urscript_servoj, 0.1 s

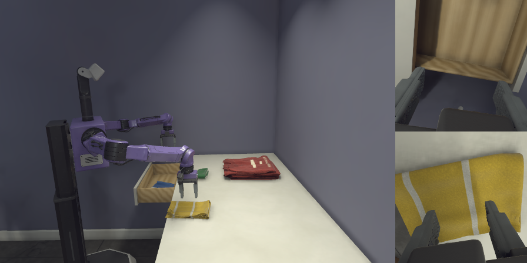R joints 118 79 48 98 -64 -88 -17, 473 -468 878, 4 -3 -100, 86 -50 5, 60. L joints 76 45 110 70 -57 -119 -50, 602 310 932, -3 -8 -100, -91 41 0, 89. Torso joints 736. Base. Camera 59 -1595 1456, 38 90 -21, 92 -39 -3
servoj([2.0635, 1.3845, 0.8384, 1.7149, -1.1090, -1.5297, -0.2925]) # right
rq_move(92) # right
servoj([1.3350, 0.7805, 1.9222, 1.2271, -1.0018, -2.0773, -0.8767]) # left
rq_move(14) # left
set_torso([0.736])
set_base([0.000, 0.000, 0.0000])

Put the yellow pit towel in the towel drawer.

servoj([1.9654, 1.3175, 0.8183, 1.6494, -1.1075, -1.4060, -0.3552]) # right
servoj([1.3342, 0.7814, 1.9224, 1.2280, -1.0017, -2.0766, -0.8771]) # left
